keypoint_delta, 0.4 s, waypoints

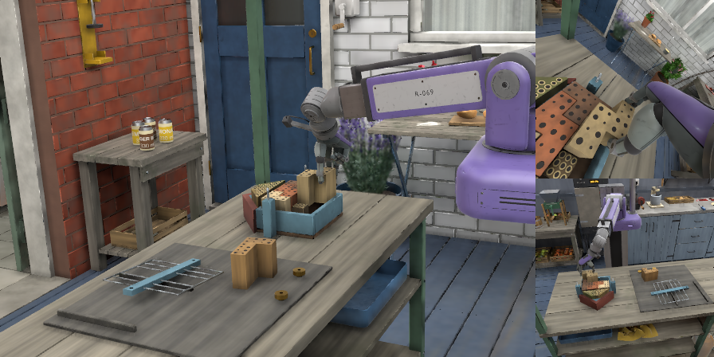R 128 550 1920, -6 100 0, 44 3 90, 62, tips 15 7 123, 23 85 123, 6 83 123, -8 29 64, -17 31 56. Base. Camera 674, -1 28 96, 100 5 0

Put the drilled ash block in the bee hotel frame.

R500513499507500513493500486t502530494i499489500m500486498r500500499l501499501 B500500500
